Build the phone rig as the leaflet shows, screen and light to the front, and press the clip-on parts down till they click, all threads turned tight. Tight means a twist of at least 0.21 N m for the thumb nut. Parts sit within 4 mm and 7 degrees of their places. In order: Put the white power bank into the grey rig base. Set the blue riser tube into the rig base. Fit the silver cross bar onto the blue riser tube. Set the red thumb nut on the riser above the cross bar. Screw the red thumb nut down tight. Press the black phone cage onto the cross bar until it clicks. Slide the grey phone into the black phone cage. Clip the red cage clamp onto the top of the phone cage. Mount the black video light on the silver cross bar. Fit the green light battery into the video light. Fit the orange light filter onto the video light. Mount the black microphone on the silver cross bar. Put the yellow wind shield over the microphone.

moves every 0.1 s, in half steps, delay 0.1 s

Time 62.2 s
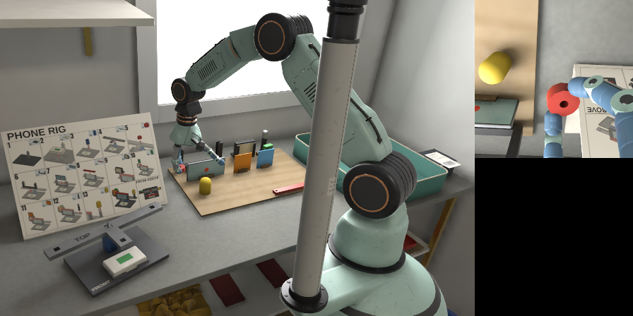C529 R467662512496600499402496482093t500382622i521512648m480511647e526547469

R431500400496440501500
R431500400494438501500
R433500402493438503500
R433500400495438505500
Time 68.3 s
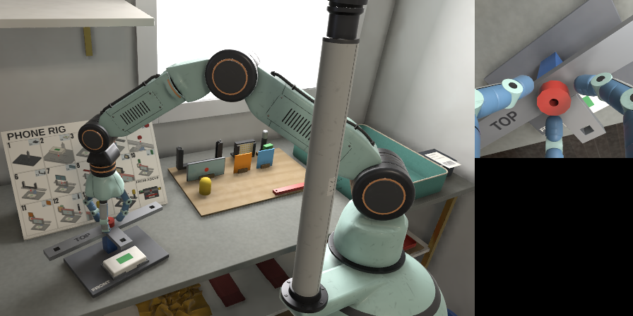C529 R429671456499600500594501465044t500470646i526515646m474515646e503561444

hold
Rt500504500i496498500m504497500
hold
Rt500504500i496498500
Rt500504500i496498500m504498500
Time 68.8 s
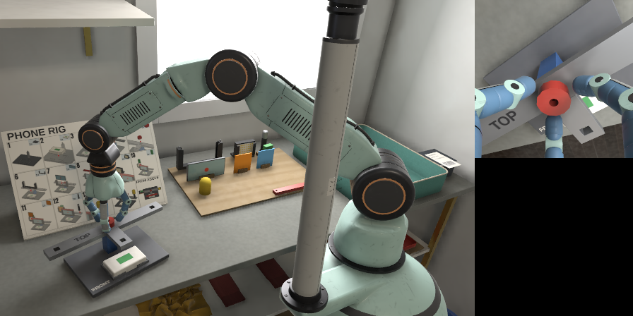C529 R429670456499600500594501465037t500474646i523513647m477513646e503561444

Rt500504500i496498500m504498500
Rt500504500i496498500m504498500
Rt500504500i496498500m504498500
Rt500504500i496497500m499500500
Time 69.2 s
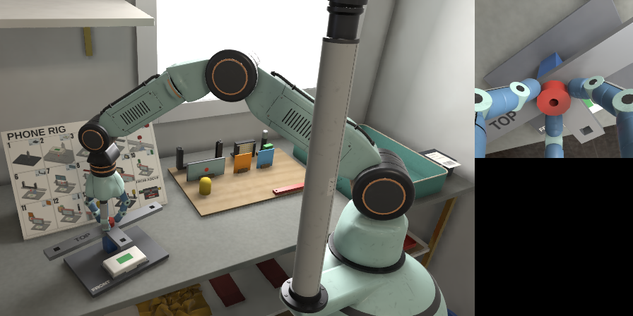C529 R429670456499600500594501465028t500478647i519511647m481511647e503561444

Rt500502499i496497498m504497498
Rt500508496i489493494m512493494
Rt500510495i486492492m515491492
Ri487493493m514492493
hold
Rm512492494
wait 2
R500498500500544500500
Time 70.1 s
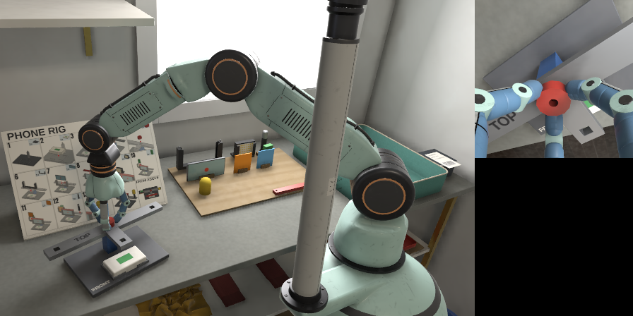C529 R429671456499600500594501465025t500479646i518510646m482511646e503561444

R500498500500588500500
R500500500500602500500t500510496i487492494m513492494
R500500502500602500500t500511495i485491492m515491492
R500498502500602500500t500513494i483490491m517489491
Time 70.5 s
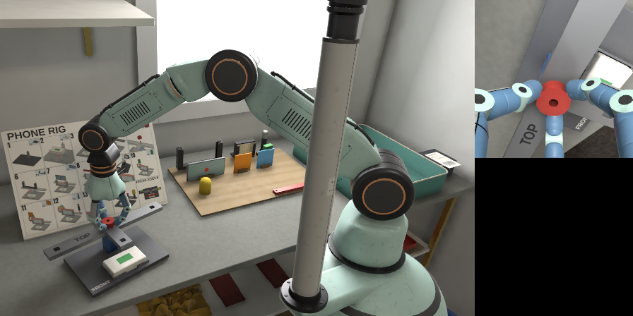C529 R429671456499600500548500412025t500480646i518510646m482511646e503561444

R500498500500604500500i482490490m517488490
R500500500500602500500t500513494
R500498500500602500500
R501498502500602500500
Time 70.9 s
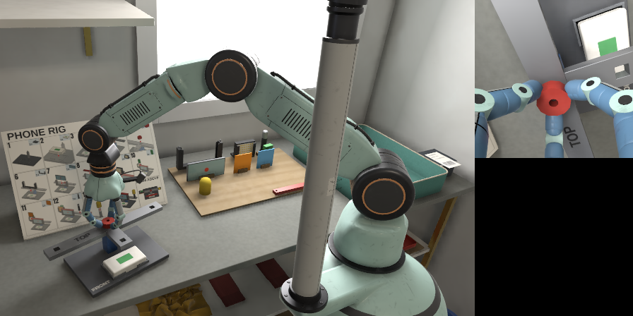C529 R429671456499600500482500402025t500480646i517510646m482511646e503561444

R501500502500602500500
R500498500500602500500
R500498500500602500500
R502500500500604500500
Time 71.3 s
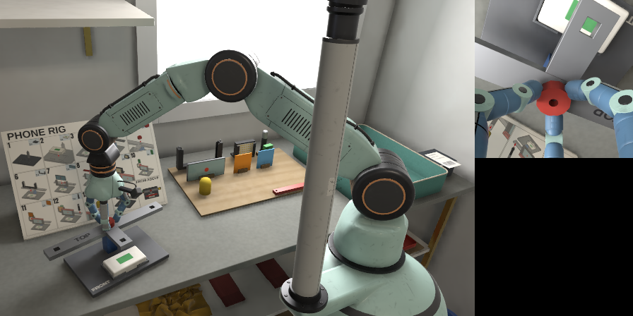C529 R429671456499600500413500451025t500480646i517510646m482511646e503561444

R502498500500604500500
R502498500500602500500
R502500500500602500500
R502498500500604502500
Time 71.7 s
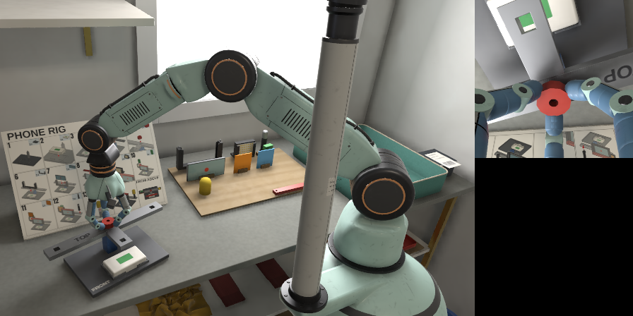C529 R429671456500600500402500518025t500480646i517510646m482511646e503561444

R502498500500602500500
R500498500500602500500
R500498500500604500500
R502498500500602500500
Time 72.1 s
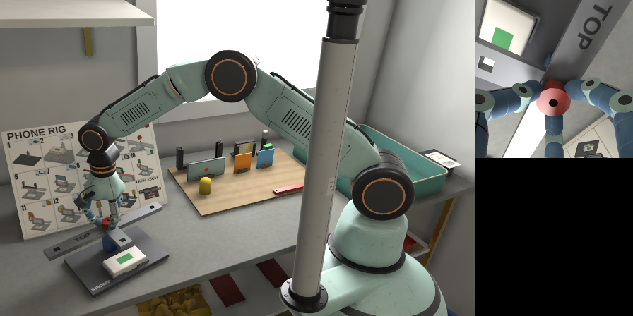C529 R429671456500600500451500587025t500480646i517510646m482510646e503561444

R500500500500602500500
R500498500500604500500
R500498500500604502500
R500498500500604502500
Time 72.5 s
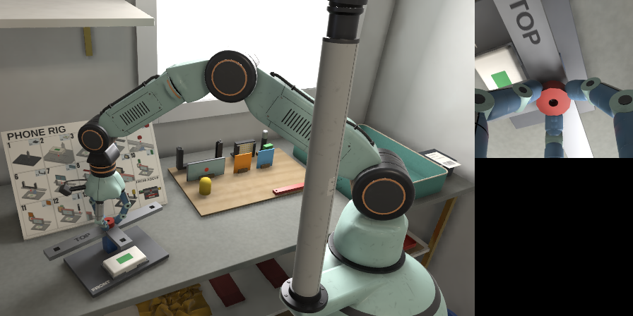C529 R429671456500600500517500599025t500480646i517510646m482510646e503561444

R500498500500602500500
R500498500500604500500
R500498500500602500500
R500498500500602500500
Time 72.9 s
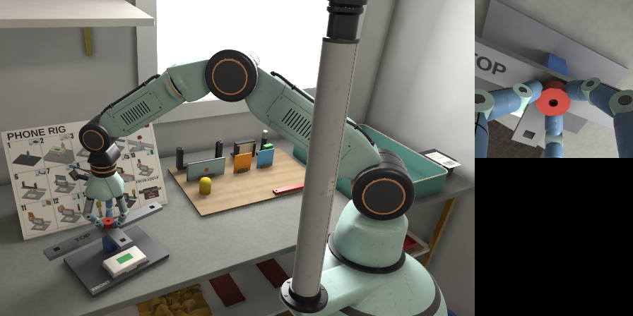C529 R429671456499600500587501550025t500480646i517510646m482510646e503561444

R500500500500596500500
R500498500500560500500
hold
hold
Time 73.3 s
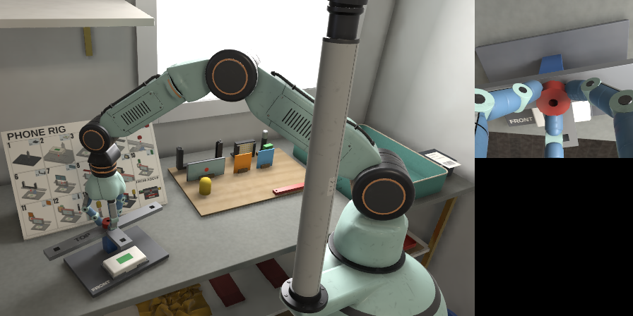C529 R429671456499600500600501505025t500480646i517510646m482510646e503561444

Rt500514494i483489491m516488491
Rt500510495i487491493m513491493
Rt500504499i496497498m504497498
Rt500499500i501501500m499501500
Rt500497500i503502500m497502500
R500500500t500496500i504502500m497502500
hold
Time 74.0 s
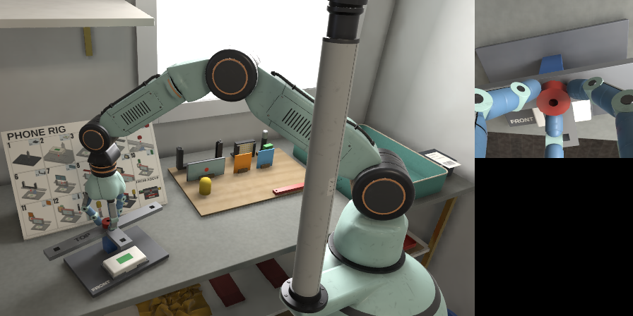C529 R429671456499600500600501506031t500476646i520512646m479512646e503561444

Rt500498500i503501500m498501500
Rt500498500i502501500m498501500
Ri502501500
hold
Rt500499500
hold
Rm499500500
R500500500500492500500
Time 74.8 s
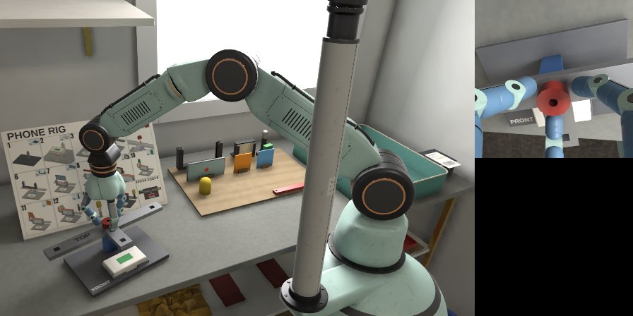C529 R429671456499600500600501506038t500473646i524514646m477514646e503561444

R500500500500454500500
R500500500500414500500
R500500500500396500500
R500500500500390500500
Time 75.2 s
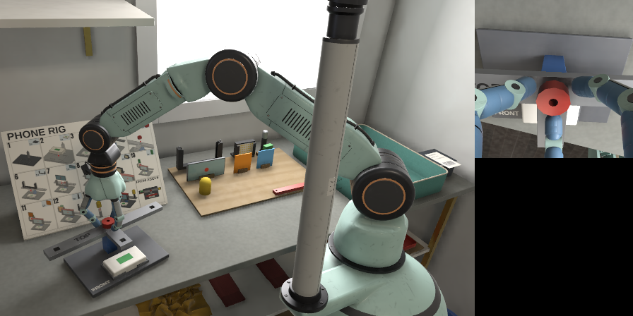C529 R429671456499600500592501539039t500473646i524514646m476514646e503561444

R500500500500388500500
R500500500500390500500
R500500500500390500500
R500500500500390500500
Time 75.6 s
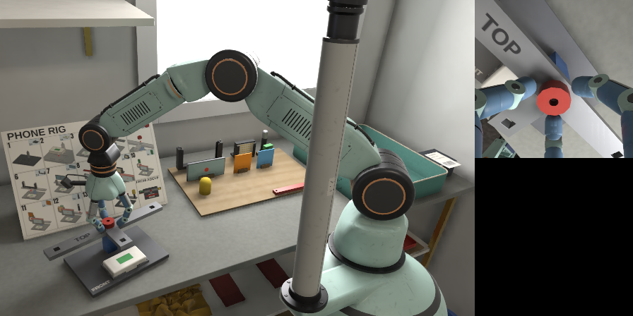C529 R429671456499600500523500597039t500473646i524514646m476514646e503561444

R500500500500390500500
R500500500500390500500
R500500500500390500500
R500500500500390500500
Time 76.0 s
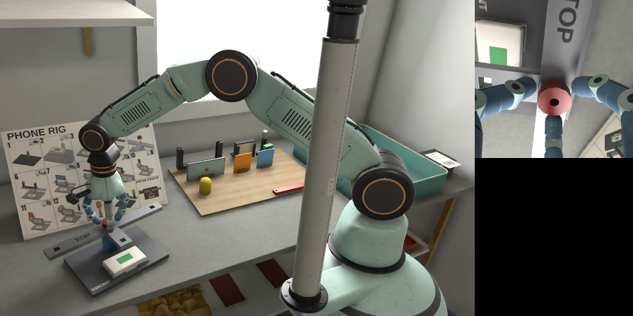C529 R429671456499600500443500582039t500473646i524514646m476514646e503561444

R500500500500390500500
R500500500500390500500
R500500500500390500500
R500500500500390500500
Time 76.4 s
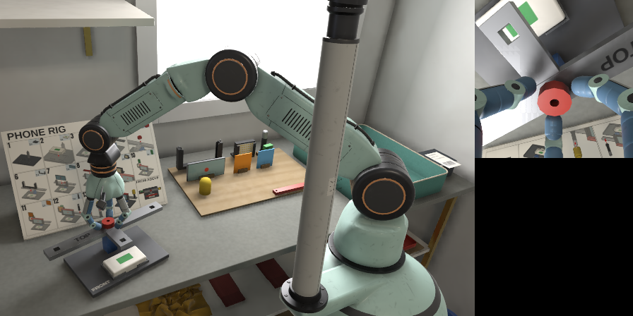C529 R429671456499600500403499523039t500473646i524514646m476514646e503561444

R500500500500390500500
R500500500500390500500
R500500500500390500500
R500500500502388500500
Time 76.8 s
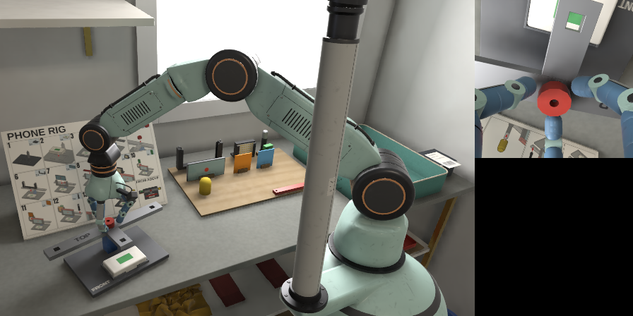C529 R429671456499600500424499435039t500473646i524514646m476514646e503561444

R500500500502390500500
R500500500500390500500
R500500500500390500500
R500500500500390500500
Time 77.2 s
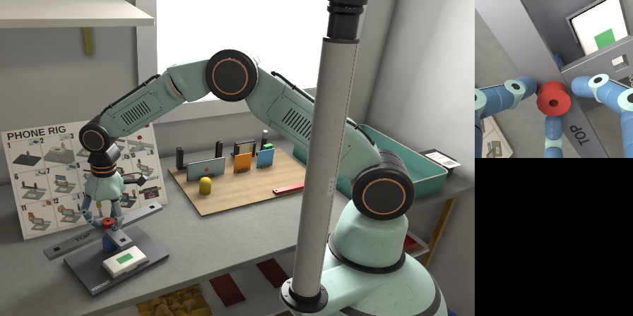C529 R429671456499600500487500401039t500473646i524514646m476514646e503561444

R500500500500392500500
R500500500500390500500
R500500500500388500500
R500500500500398500500
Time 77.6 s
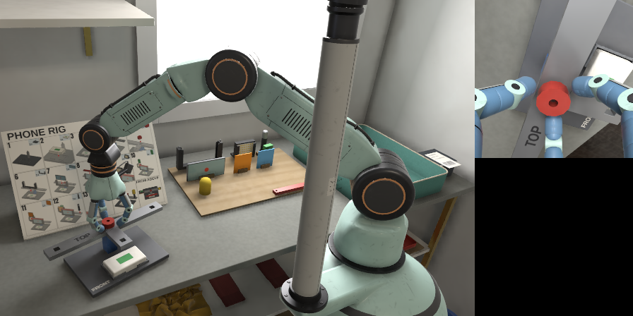C529 R429671456499600499573500432039t500473646i524514646m476514646e503561444

R500500500500438500500
R500500500500478500500
hold
hold
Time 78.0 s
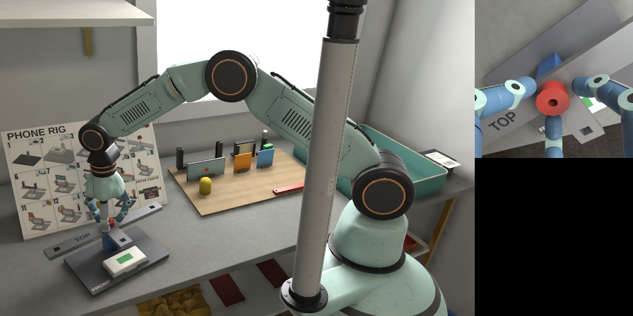C529 R429671456500600499594500465039t500473646i524514646m476514646e503561444

Rt500504500i496498500m504498500
hold
Rt500504500i496498500
Rt500504500i496498500m504498500
Rt500499500i496498500m504498500
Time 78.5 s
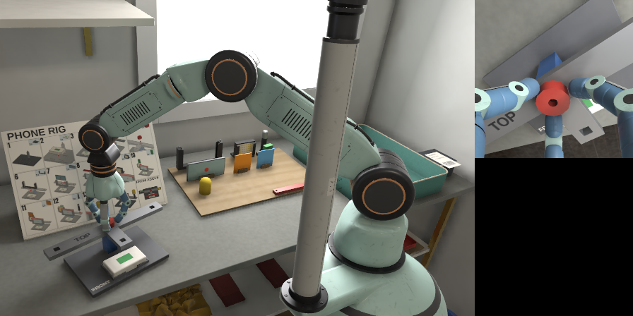C529 R429671456500600499594500465031t500476646i520512646m480512646e503561444

Rt500499500i496498500
R500500500t500503499i498498499m502499499
Rt500509497i491494495m509495495
Rt500515494i484491491m516491491
Rt500515493i481489489m519489489
Ri482490490m518490490
Rt500514494
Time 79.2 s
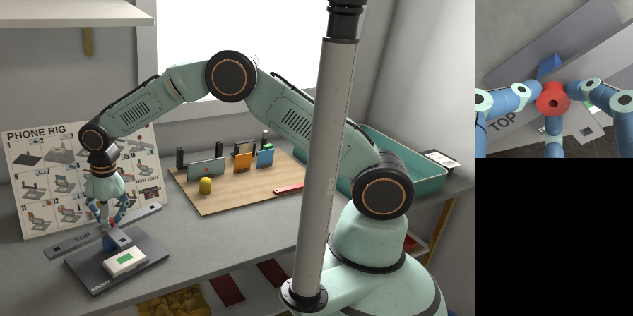C529 R429671456500600499594500465025t500479646i517510646m482510646e503561444

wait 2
R500500500500544500500
R500500500500588500500
R500498500500602500500
R500498500500602500500
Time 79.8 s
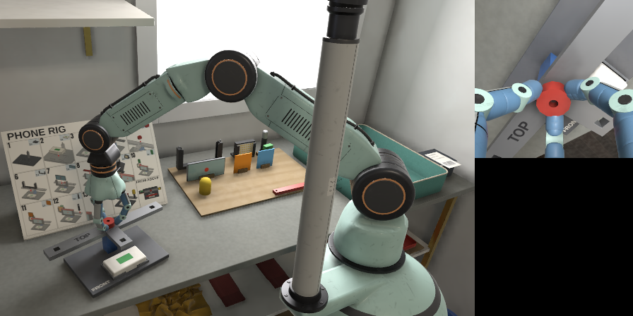C529 R429671456499600499564500423025t500479646i517509646m483511646e503561444

R500500500500602500500
R500500500500604500500i481492490
R500498500500604500500
R500498500500602500500
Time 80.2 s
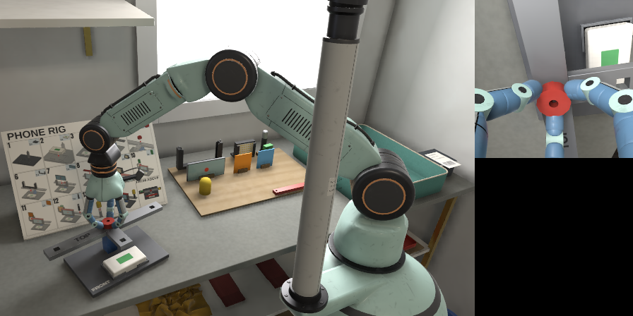C529 R429671456499600500490500400025t500479646i517510646m483511646e503561444

R500500500500602500500
R500500500500602500500
R500500500500604500500
R500500502500604500500
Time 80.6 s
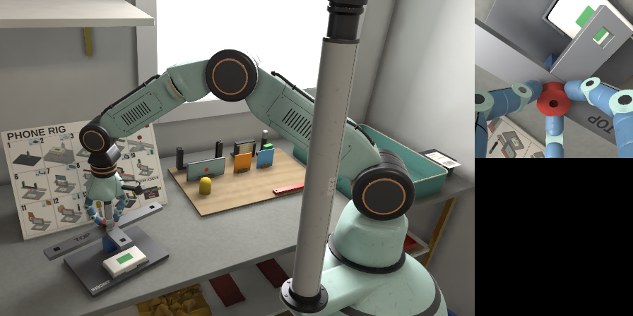C529 R429671456499600500423499436025t500479646i517510646m483511646e503561444

R500498502498602500500
R500498502498602500500i481493490m517488490
R500500502500602500500
R500500502500602500500
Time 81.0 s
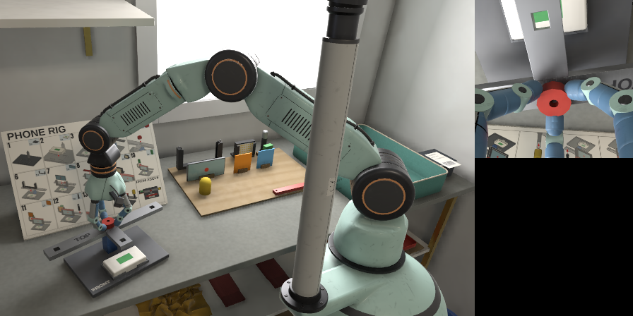C529 R429671456499600500400499499025t500479646i517510646m483511646e503561444

R500498502500604500500
R500498502500604500500
R501500502500602500500
R501500502500602500500
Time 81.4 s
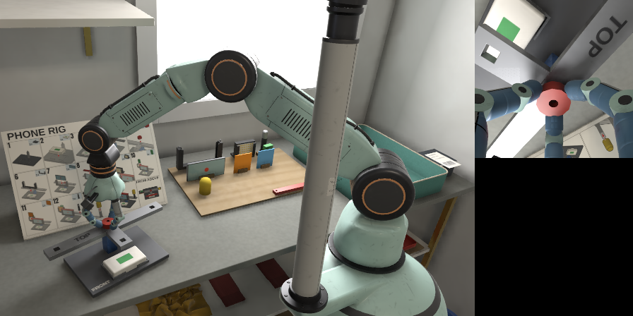C529 R429671456499600500436499577025t500479646i517510646m483511646e503561444

R501500502500602500500
R502500500500604500500
R502498500500602500500
R502498500500602500500
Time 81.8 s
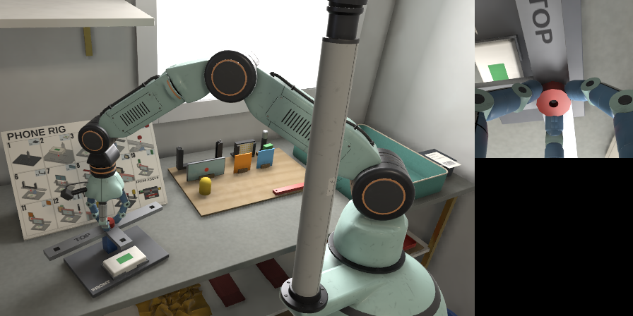C529 R429671456499600500508500600025t500479646i517510646m482511646e503561444

R502500500500604500500
R502500500500604500500i480494490m517489490
R502498500500604500500
R502500500500604500500
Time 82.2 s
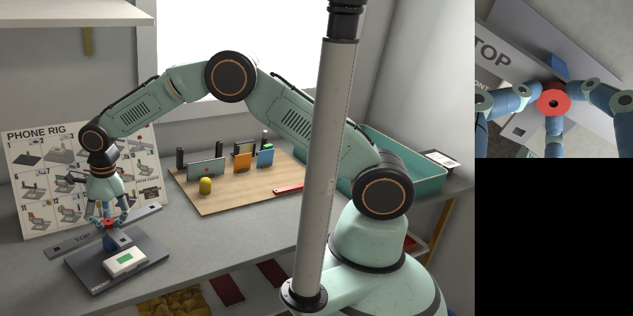C529 R429671456499600500577501564025t500479646i517510646m482511646e503561444

R502500500500602500500
R502498500500594500500
R500500500500560500500
hold
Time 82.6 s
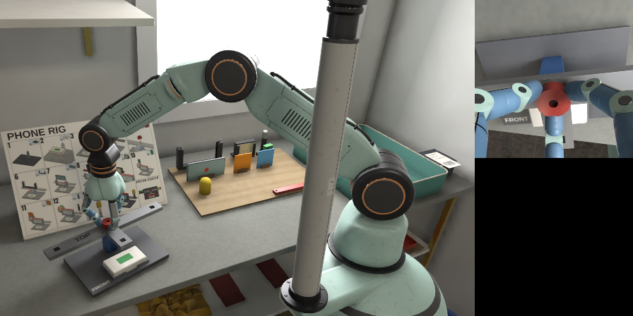C529 R429671456499600500600501506025t500479646i516511646m482511646e503561444

R500498498m518490491
R500498498500500500500
hold
Rt500510496i485495493m514492493
Rt500503499i495498498m505497498
Rt500499500i501501500m499500500
Rt500497500i503502500m497501500
Rt500496500i503502500m496502500
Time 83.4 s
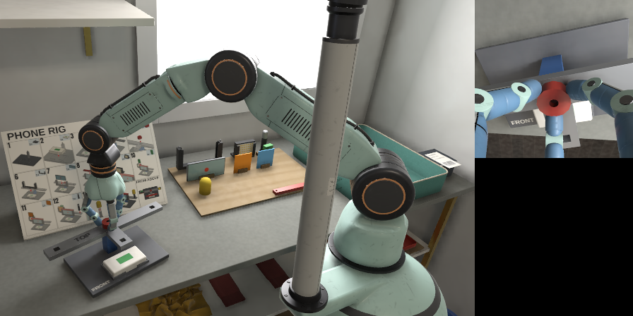C529 R429671456499600500600501505029t500477646i519512646m481512646e503561444

hold
Rt500499500
Rt500499500i502501500
Rt500499500i503501500m499501500
Rt500498500
Rm499501500
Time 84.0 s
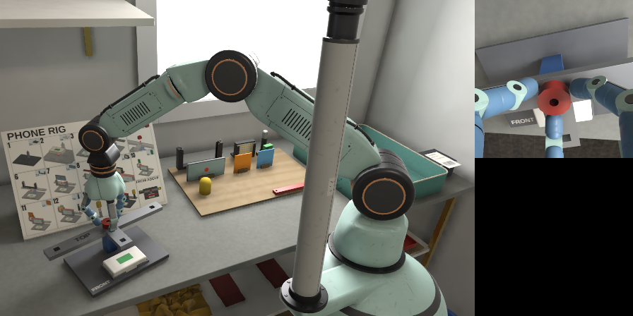C529 R429671456499600500600501505038t500473646i523514646m477514646e503561444

hold
hold
R500500500500454500500
R500500500500406500500
R500500500500392500500
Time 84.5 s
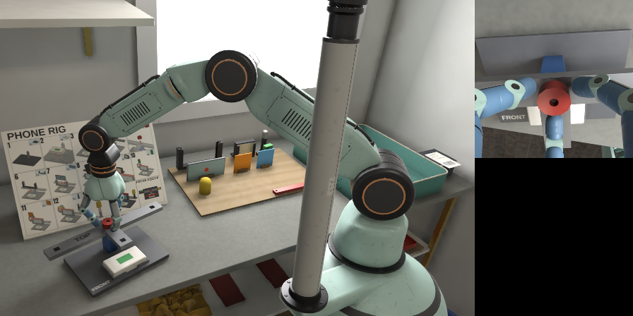C529 R429671456499600500592501539039t500473646i524514646m477514646e503561444

R500500500500392500500
R500500500500390500500
R500500500500390500500
R500502500500390500500
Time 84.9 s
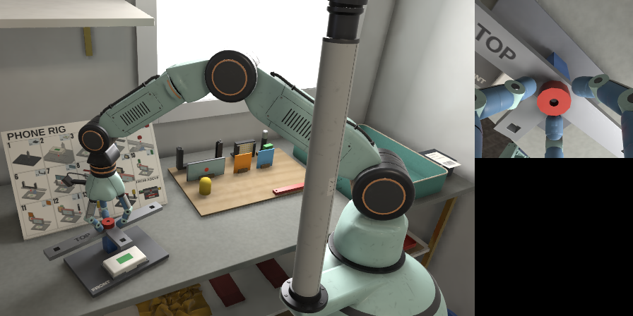C529 R429671456499600500533500594039t500473646i524514646m477514646e503561444

R500500500500390500500
R500500500500390500500
R500500500500390500500
R500500500500390500500
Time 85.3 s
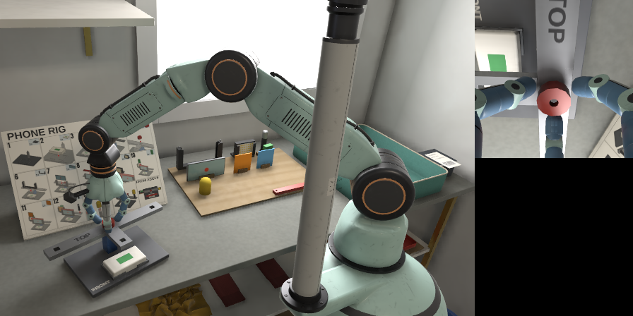C529 R429671456499600500453500588039t500473646i524514646m477514646e503561444

R500500500500388500500
R500500502500388500500
R500500502500390500500
R500500500500390500500
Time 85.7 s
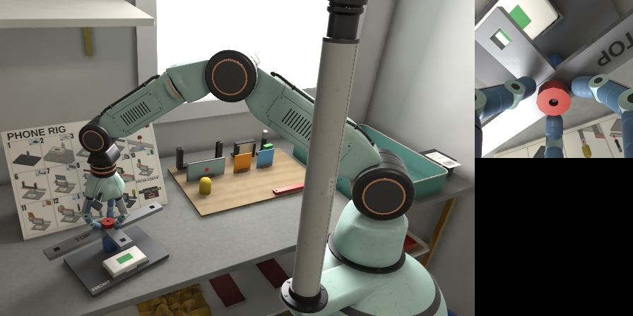C529 R429671456499600500403499523039t500473646i524514646m477514646e503561444

R500500498500390500500
R500500500500390500500
R500500500502392500500
R500500500502392500500
